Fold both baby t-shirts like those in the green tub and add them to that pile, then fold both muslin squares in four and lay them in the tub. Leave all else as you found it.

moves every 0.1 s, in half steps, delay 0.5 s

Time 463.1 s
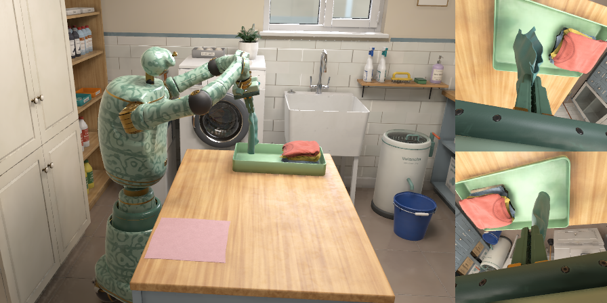C521 R528627702526595519403524510003e476600636 L529628724523595481597476495004e486594797

R438496503499500508500 L438496507501500508500
R438506505501500510500 L438506507501500510500
R438516505501498512500 L440514507501502510500
R440522503501498512500 L442522504503502512500
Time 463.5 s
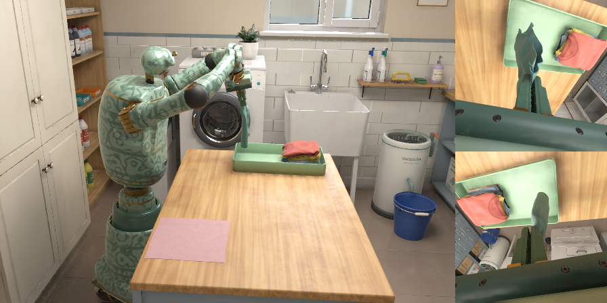C521 R518621703524595519403523510003e472594633 L519622725522596481597477495004e482588800

R452526502501498510500 L450528504503500510500
R462532501501498510500 L460534505501500510500
R472544502499500508500 L474544504501500508500
R482554501498500506500 L482554503500500506500
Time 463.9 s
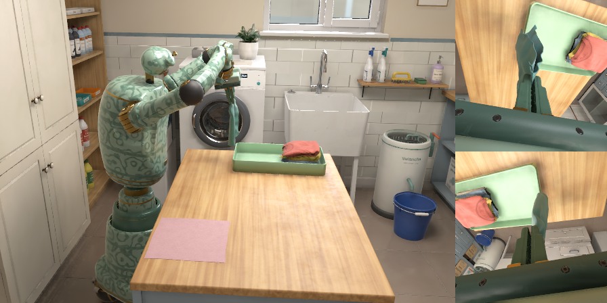C521 R503622704518596520402516509003e469592630 L504622726515597481598483494004e479585804

R488558499500498506500 L488558503500500506500
R492558499 L494556500
R506552498500500500500 L506550500500500500500
R520544498500500496500 L520544498500500496500
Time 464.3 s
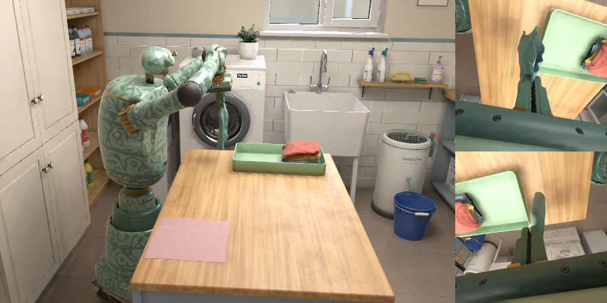C521 R495628705512597520401510509003e468594627 L496629726510598482599489494004e480587807

R536540497500500494500 L536538497500500494500
R548538496500500494500 L548536496500500494500
R554536496500502494500 L556536496500500494500
R556534496500502494500e515538507 L558534496500498494500
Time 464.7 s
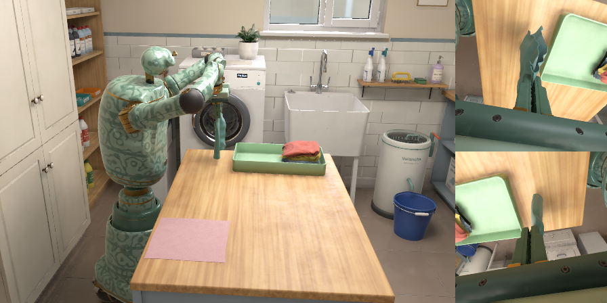C521 R493640705509598520401507508003e471601625 L494641727507598482600492494004e483594808

R554532496500500494500e515542507 L554534496498498494500
R552534496499500492500e510538503 L550534496498500494500
R548536496499500492500 L548534496499500492500
R546536496499500492500 L548536496499498492500
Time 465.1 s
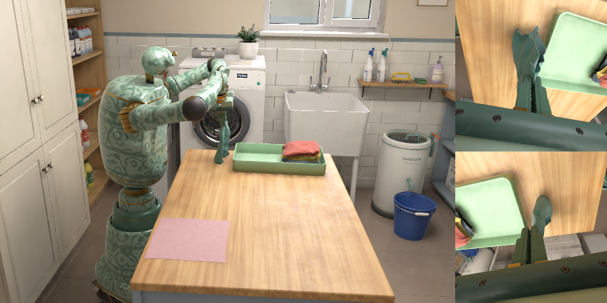C521 R502649704512597520401511508003e474608626 L502650726510598482599489494004e487601807

R548534496502500494500 L548534496499498492500
R550532496502500494500 L550532496
R550528496499502492500 L552528496500500494500
R550524496499502492500 L552524496499500492500
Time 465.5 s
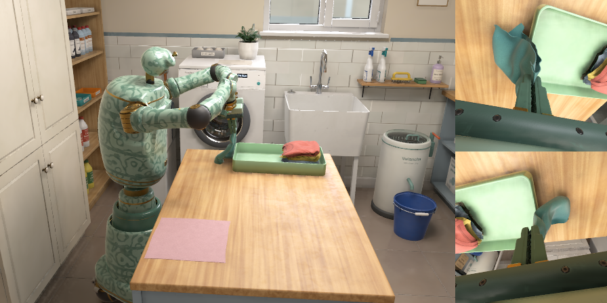C521 R513657703516597519402515509003e476616628 L514657725513597482599485494004e489608805

R554522496500500494500 L554520496499498492500
R554518498500500494500 L554518494500498494500
R544514499 L544514495
R532508498500500496500 L532508498498500496500
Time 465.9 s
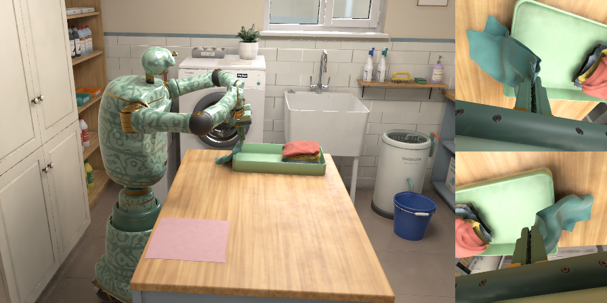C521 R524664702520596519402519509003e478623630 L525665724517597482598481495004e492614802

R516502499 L516504499
L504500500
R500498500 L500498500500500498500
L500498500
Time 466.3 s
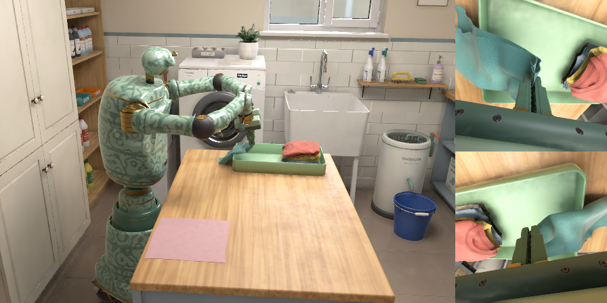C521 R535669702524595519403522510003e480627634 L536670723521596482597478495004e493618798

hold
hold
hold
R506500500500500498500 L506500500
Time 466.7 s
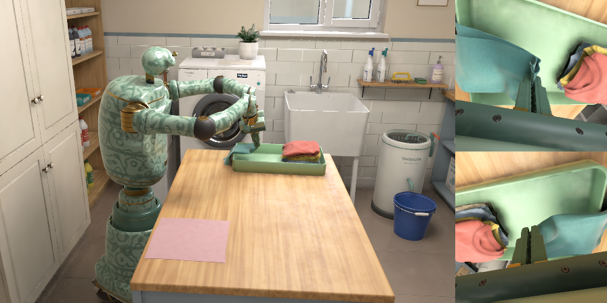C521 R538670701525595519403523510003e481627635 L539671723522596481597476495004e493619798

R514502499 L514502499
R522504498 L520502498500500498500
R526504498500500498500 L526504498
R528502498 L530504498500498498500
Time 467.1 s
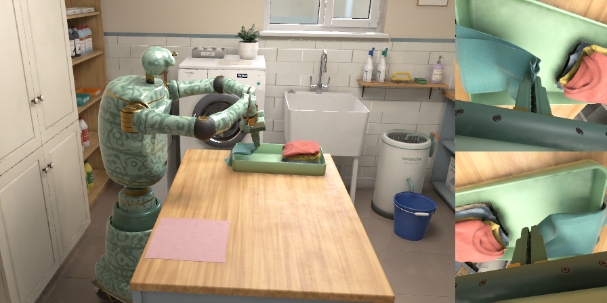C521 R539670701525595519403524510003e481627635 L539671723523596481597476495004e493619797

R530502498 L530504498500498496500
R530502498500500498500 L530502498
R530502498500500496500 L530500498
R530502498 L530500498500500498500
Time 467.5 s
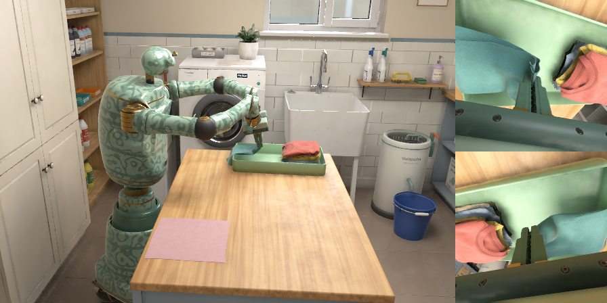C521 R543671701526595519403524510003e481628637 L544671723523595481597476495004e494621795

R530502498 L530502496500500496500
R530500498500500496500 L530500498
R530498498 L528500498
R522498498 L522498498
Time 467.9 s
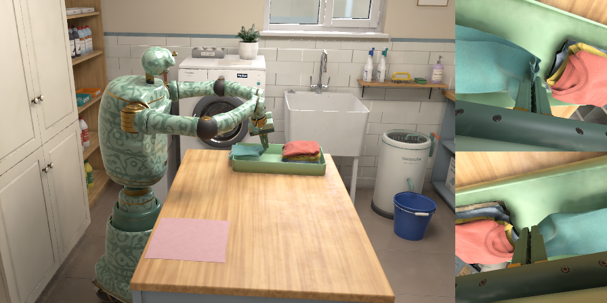C521 R550672700527595518404525509003e483629642 L551672722524595481597475495004e495622791

R516498499 L516498499
R508498499 L508498499
L502498500500500498500
hold
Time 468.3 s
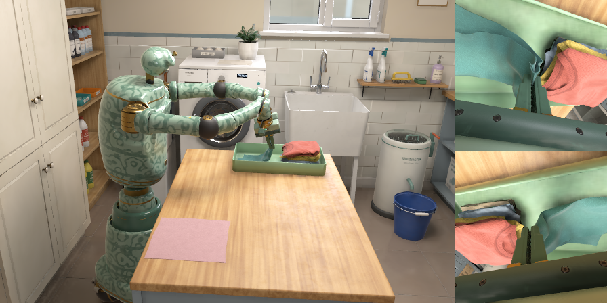C521 R557672700528594518404526509003e484630647 L558673722525595481596474495004e495624785

hold
hold
R492504501 L492504501
R486510503500500504500 L486510501500500504500
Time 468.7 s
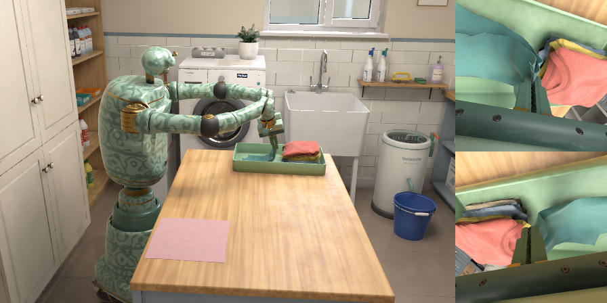C521 R559672700528594518404527510003e485630649 L560673721526595481596473495004e495624783

R478516504501500508500 L478516504501500508500
R472522504501498510500 L472522504501500510500
R470524502501498510500 L470524504501500510500
R470524502501498510500 L470522502501502510500e499504512
R468522504501500510500 L470522504501502510500e499502512
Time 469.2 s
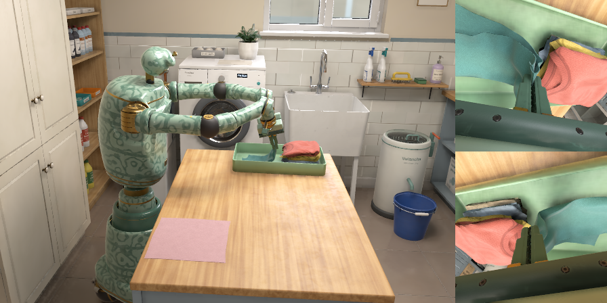C521 R558673700528594518404527510003e484630648 L559674721526595481596473495004e495625784

R468522504501500510500 L470522506501500510500
R470524504501498510500 L470524504501500510500
R470526504501498510500 L470526504501500510500
R470524502501498510500 L470524504501502510500
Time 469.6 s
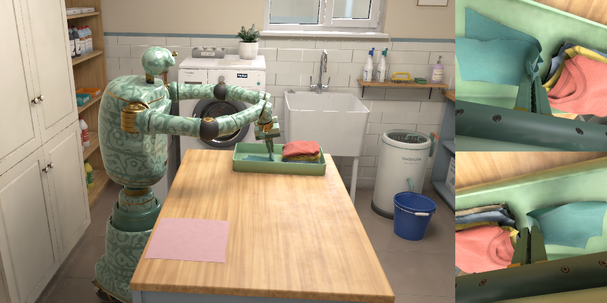C521 R552678700521596519402520509003e484633646 L553679722519597482598480495004e495626787

R470522502501498510500 L470520504501502510500
R474518504501500508500 L476516502501500508500
R482512503500500506500 L482512501500500506500
L490506501
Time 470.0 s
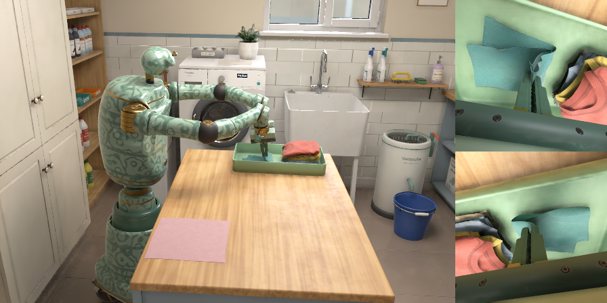C521 R545684702513597520401511509003e483636644 L546685723511598482599488494004e495628789

L496502500
R498498500
hold
hold
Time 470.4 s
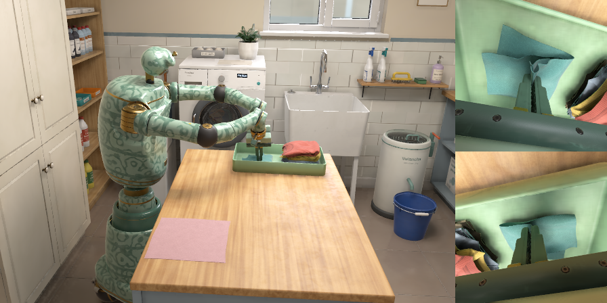C521 R540688702508598520401506508003e482638643 L541689724505598482600494493004e495630791

R494502502 L494502502500500502500
R488506503500498502500 L490504503
R482510503500498504500 L484508503500500504500
R478512504500500506500 L478512504500500506500
R478512504500500506500 L476512504500500506500
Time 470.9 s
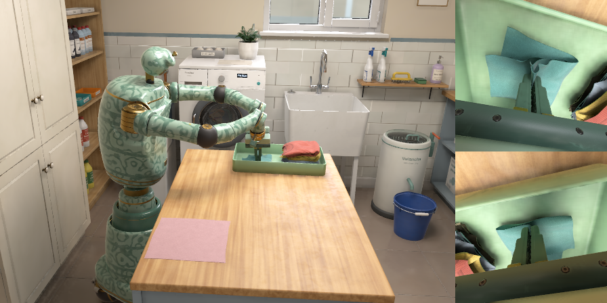C521 R540689702507598520400505508003e482638643 L541689724504598482600494493004e495631791

R478510502 L476512504
R480508502500500504500 L480510504500500504500
R484506501 L486506503
hold
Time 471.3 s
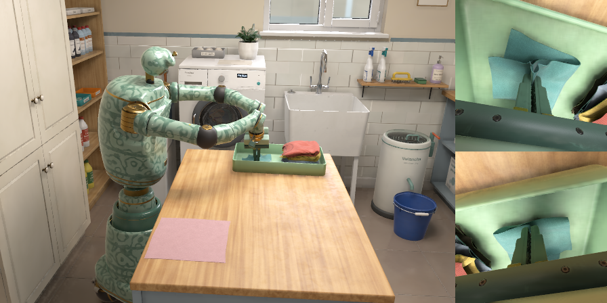C521 R536691703504598521400503508003e482639642 L537691725502598483600497493004e495632793

hold
hold
R494500502500498500529 L494500500500500500529
R490502503 L488502501
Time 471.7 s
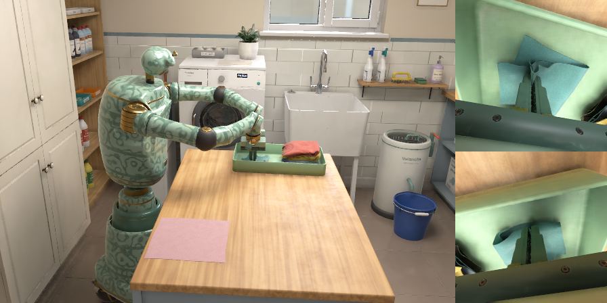C521 R533693703502598521400500508003e481640640 L534693725499598483600500493004e494633795

R488502501 L488502501
R488500499 L488500501
R488500499 L488500501
R490502501 L490500501
R492502501
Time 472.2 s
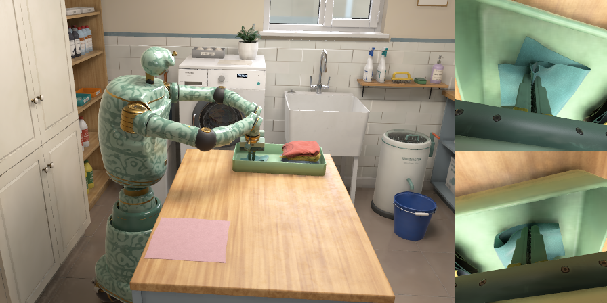C521 R532693704501598521400500507027e481641640 L533694725499598483600500493025e494633795

R496500500
hold
hold
R498486500498500500500 L498488502
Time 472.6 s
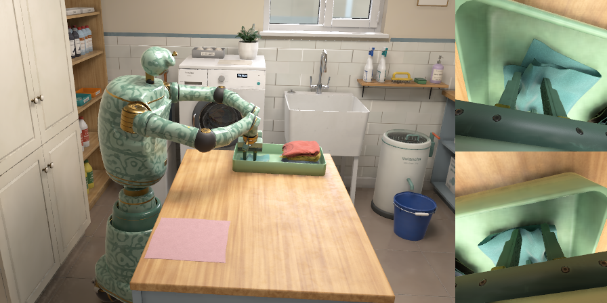C521 R529694704502598521400500507032e481641638 L530694725499598483600500493033e494633797

R498474498 L498476504502502500500
R500462494498500500500 L498466506
R499454490496500498500 L498458504504500498500
R497450488494500496500 L500456502506498496500
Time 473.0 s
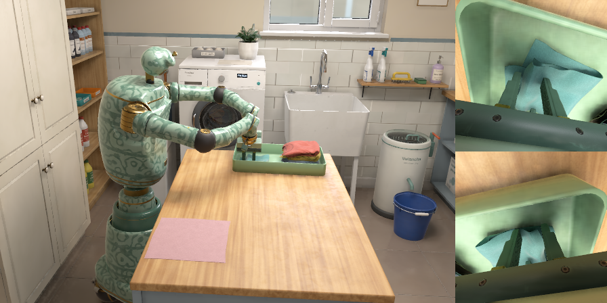C521 R529694704501598521400500507032e480641638 L530694726499598483600500493033e494633797

R493450488494502496500 L502456500506500496500
R493450487494502494500 L504460500506500494500
R493454483494500494500 L506464502506500494500
R492458479494500496500 L504470502504500496500
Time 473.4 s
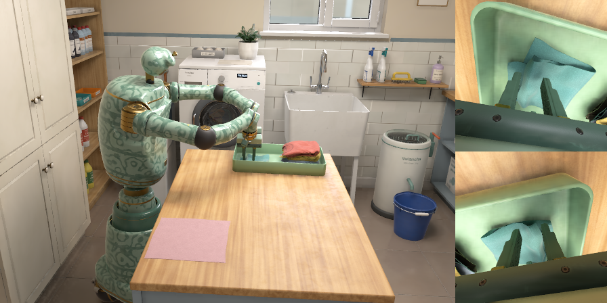C521 R529686702502598519400501507032e481636637 L530688727500599484600499493033e494628797

R490462475492500497500 L504476500504500498500
R488466471492500497500 L504478502
R487468465492500497500 L502480502502500498500
R487470459492500497500 L500482502502500498500
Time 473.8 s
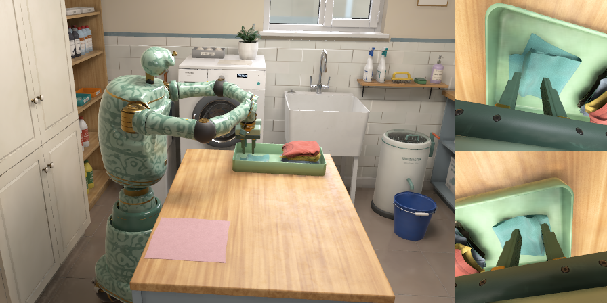C521 R528676699506599514400505508032e480629635 L531679727504599489600495493033e494622796

R485472457492500497500 L500484502504500498500
R487480463492500499500 L500490502
R490488473
R495494486498500500500 L500498502
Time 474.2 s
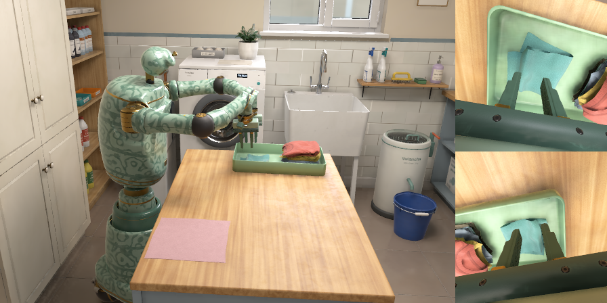C521 R525668693509599508401508508032e478622630 L532674727506599491600494493033e494619795

hold
R498498500
hold
hold
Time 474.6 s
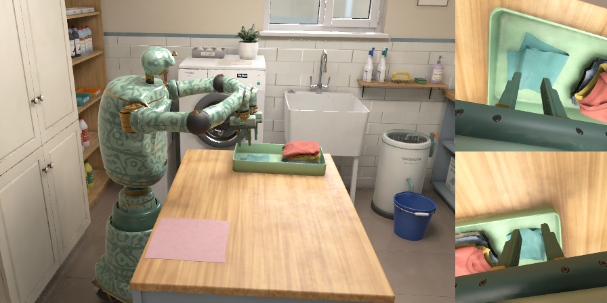C521 R523663684511599503401510507032e475619625 L532672727507599492599493493033e494617795

hold
L498500500500494500519
L496502502502486502500
L492504505502478504500
L492506507502474504500
L492508507502472504500
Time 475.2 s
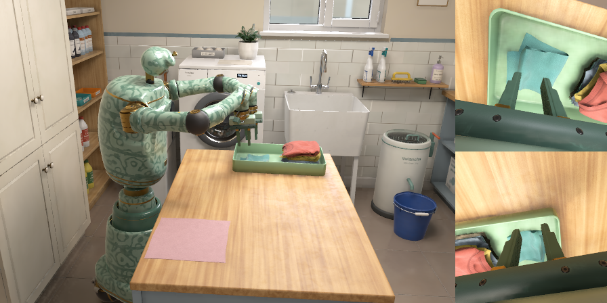C521 R523663684511599503401510507032e475618625 L532672727507599492599493493033e494617795

L492510507502472504500
L492510507502472504500
L492512507502472506500
L492514505502472506500
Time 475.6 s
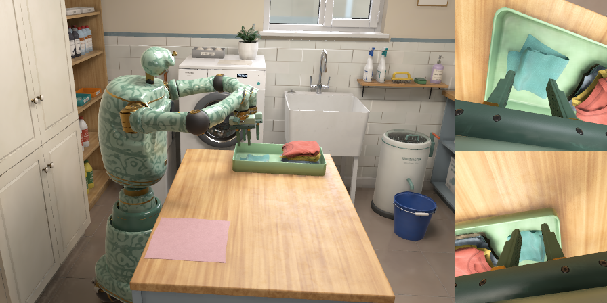C521 R523663684510599503401510507032e475618625 L531673728506600495600495508052e494616794

L492514505502472504500e500490494
L492514507502472504500
L492516507502472504500
L492518505502472502500
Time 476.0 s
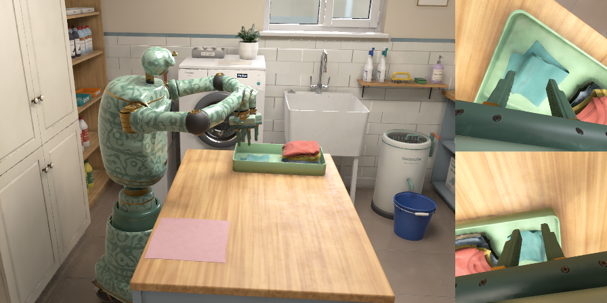C521 R523663684510599503401510507032e475618625 L530675730504600497596497527052e493615794

L494518502500472502500
L494520504500472500500
L494522504500470500500
L494524504500470500500
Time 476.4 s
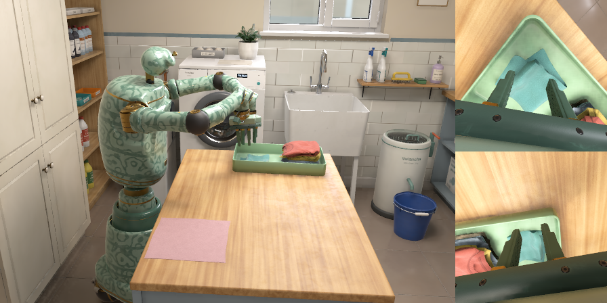C521 R523663684511599503401510507032e475618625 L529679731501600500588499547052e493614793

L494526504500474500500
L494522502498478500500
L496516502500484500500
L498508502500492500500
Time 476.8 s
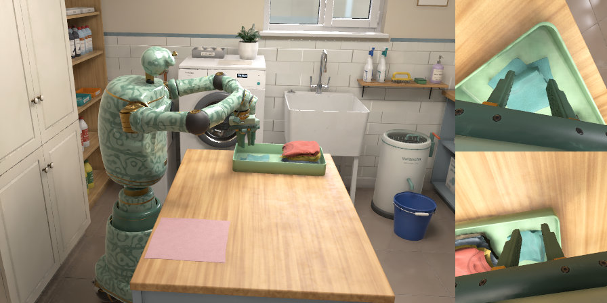C521 R523663684510599503401510507032e475618625 L528683732500600500576500565052e493614794

hold
hold
hold
L500502500
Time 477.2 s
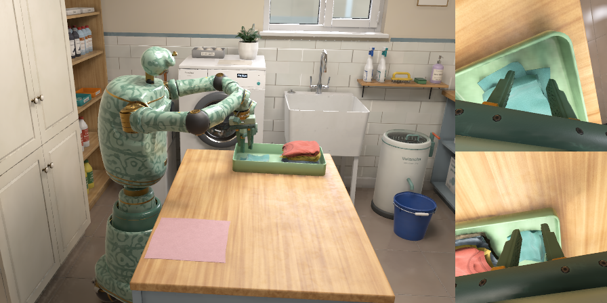C521 R523663684510599503401510507032e475618625 L527689732500600500562500579052e494616794

L500508500
L498516500500502500500
L498520500
L498522500
L500522500
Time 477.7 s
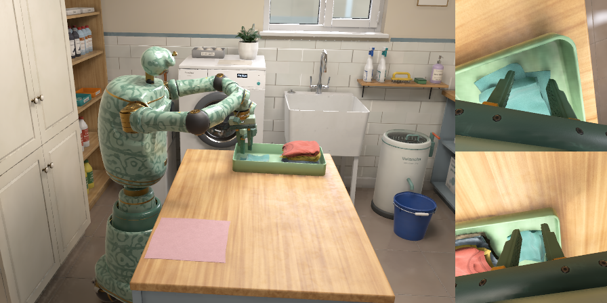C521 R523663684510599503401510507032e475618625 L527689733500600500560500580052e494616794

L500518500500502500500
L498512500
L498506500
hold
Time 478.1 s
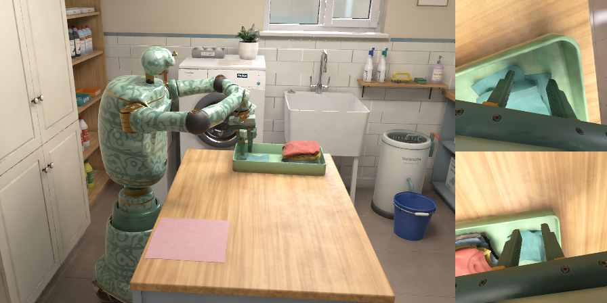C521 R523663684510599503401510507032e475618625 L527693733500600500561500579052e494619794

hold
L498502502500504500492
L498502504500508500500
L500500506500510500500
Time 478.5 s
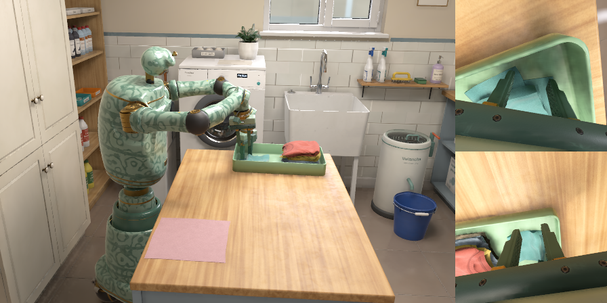C521 R523663684511599503401510507032e475618625 L527697733500600500562500579052e494621794

L500500506500508500500
L500500504500506500500
hold
hold
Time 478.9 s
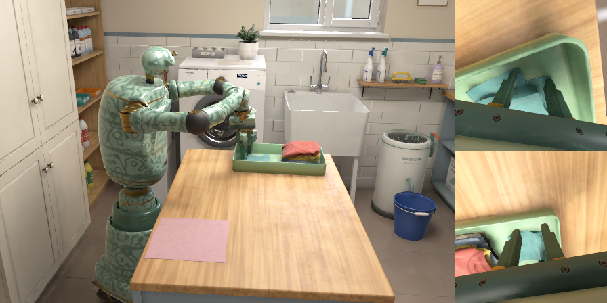C521 R522663684511599503401510507032e475618625 L527697733500600500564500577044e494621794

L498500504502506500493
L498500506502514500500
L500502506500516500500
L500502506500516498500
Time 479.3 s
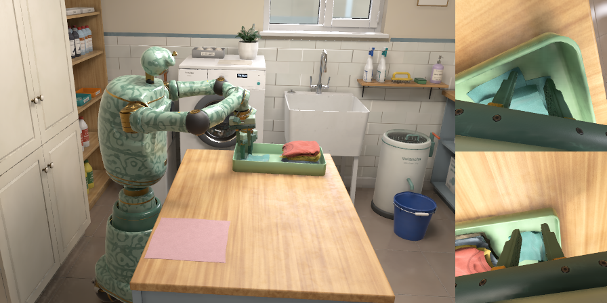C521 R523663684510599503401510507032e475618625 L527697734500600500567500574044e494622795

hold
L498500502500502500500
hold
hold
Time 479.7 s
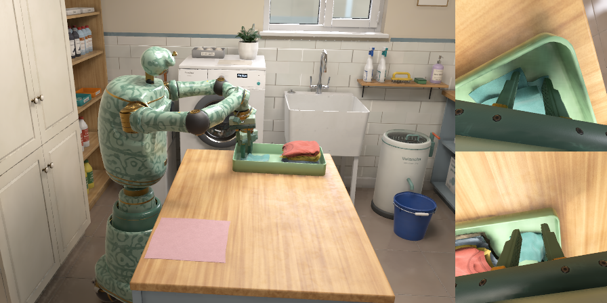C521 R523663684511599503401510507032e475618625 L527697734500600500573500568037e494622796

L500502502500510500493
L500502504500520500500
L498500506500522500500
L499500508502520500500
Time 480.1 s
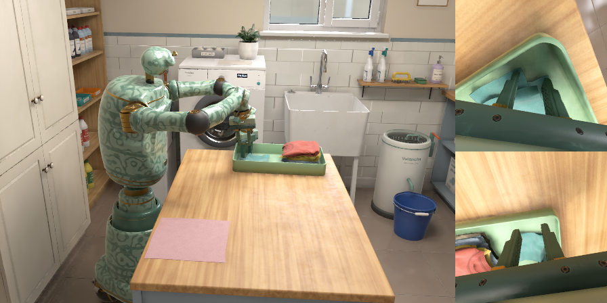C521 R523663684510599503401510507032e475618625 L527697735500600500576500565037e494622796

L500502506502514500500
hold
hold
L498488500
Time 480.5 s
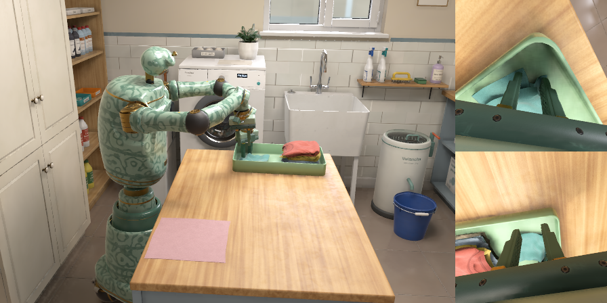C521 R523663684511599503401510507032e475618625 L527697736500600499583500556030e494623797

L498476500500502500500
L500464498500510500500
L500458496500518500500
L501458492500524500500
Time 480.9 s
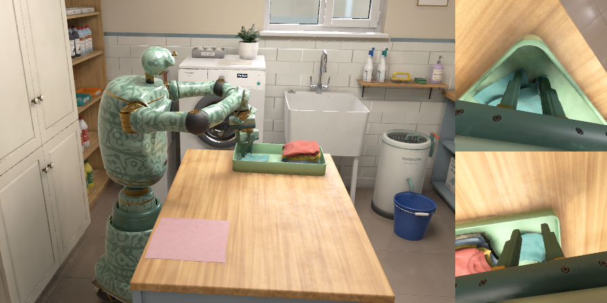C521 R522663684511599503401510507032e475618625 L527697736500600500586500551030e494624798

L503462492500528498500
L503464490500528498500
L505466488500528498500
L507464485498528496500
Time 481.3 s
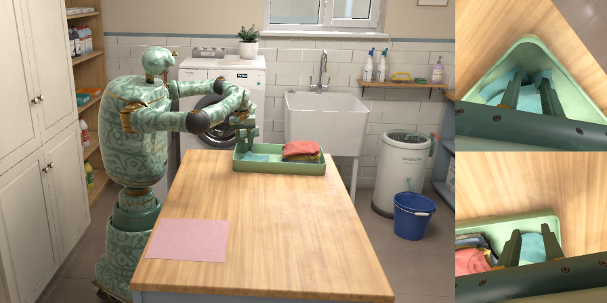C521 R523663684510599503401510507032e475618625 L527690736500600500590500544030e493620798

L507464487496528494500
L509464485493528492500
L509468485493526492500
L507474487495520492500
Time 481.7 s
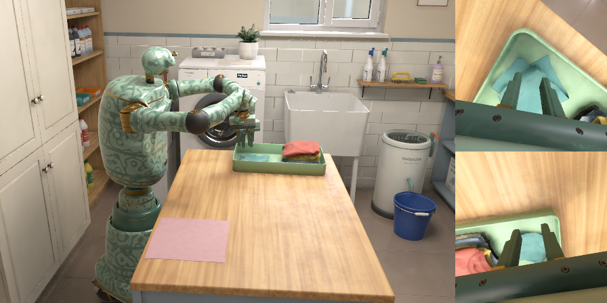C521 R523663684510599503401510507032e475618625 L528682733501600500597499524030e493618796

L507480489498514494500
L504490494498508498500
hold
hold
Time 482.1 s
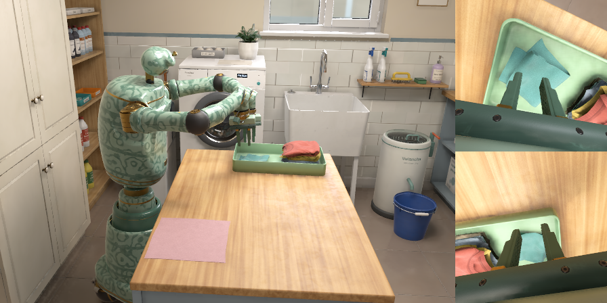C521 R523663684510599503401510507032e475618625 L531674730506600494600495501030e493616796

L498498500
L498500500500500500507
L498508502502504500500
L496518506502510502500e500504502
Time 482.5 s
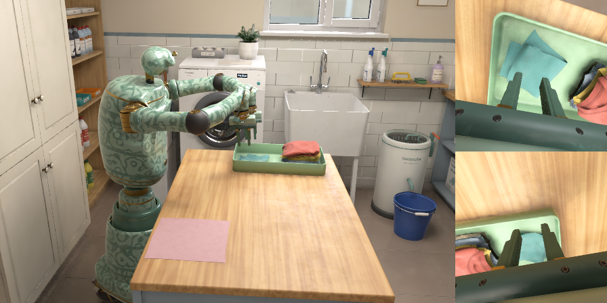C521 R523663684510599503401510507032e475618625 L532672729507600493600493496030e493616796

L497528510502514504500
L497536512504518506500
L497542510506520506500
L497542508506522504500
L497542508504520502500
